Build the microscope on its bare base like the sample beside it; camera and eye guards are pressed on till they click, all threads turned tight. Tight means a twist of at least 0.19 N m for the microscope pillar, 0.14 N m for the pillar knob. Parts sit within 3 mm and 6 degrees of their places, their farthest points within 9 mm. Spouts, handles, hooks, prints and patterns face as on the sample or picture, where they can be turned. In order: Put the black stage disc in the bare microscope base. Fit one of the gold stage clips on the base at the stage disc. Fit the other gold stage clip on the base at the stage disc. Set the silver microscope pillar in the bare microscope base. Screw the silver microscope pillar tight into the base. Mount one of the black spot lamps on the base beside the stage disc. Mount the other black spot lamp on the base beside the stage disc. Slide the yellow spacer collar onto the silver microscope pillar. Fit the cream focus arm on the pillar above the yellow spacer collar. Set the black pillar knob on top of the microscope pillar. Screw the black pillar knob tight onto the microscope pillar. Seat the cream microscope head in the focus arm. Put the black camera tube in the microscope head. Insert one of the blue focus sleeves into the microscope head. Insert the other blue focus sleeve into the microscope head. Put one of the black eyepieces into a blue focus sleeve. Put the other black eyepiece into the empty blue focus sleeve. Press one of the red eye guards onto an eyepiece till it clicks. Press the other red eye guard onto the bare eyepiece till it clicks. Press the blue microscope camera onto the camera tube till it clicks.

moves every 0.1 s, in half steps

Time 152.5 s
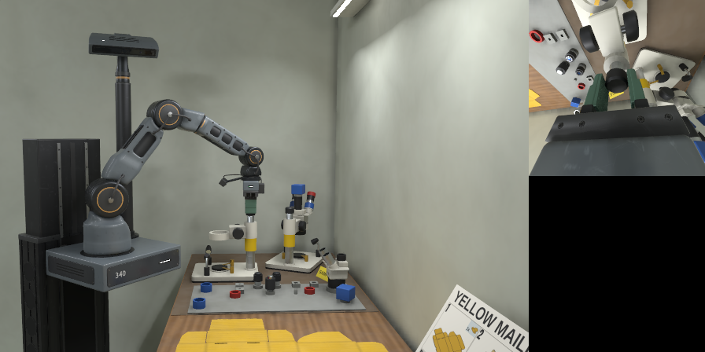C505 R489571671500600500497500600032e421487633

hold
hold
R500500502500530500500
R500500502500562500500
R500500502500590500500
R500502502500606500500
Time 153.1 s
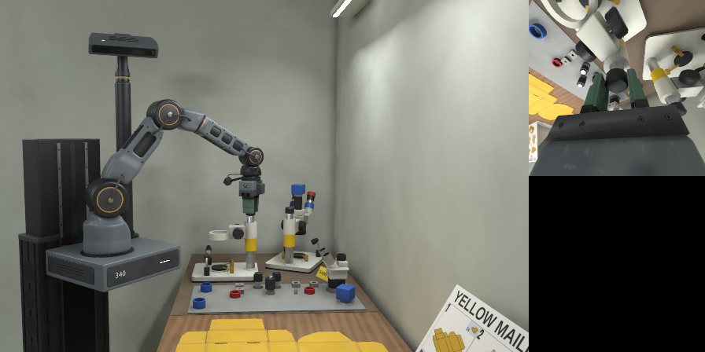C505 R489571671501600500544499590032e421487633

R500502502500614500500
R500502502500614500500
R500502502500614500500
R500502502500614500500
R500502502500616500500
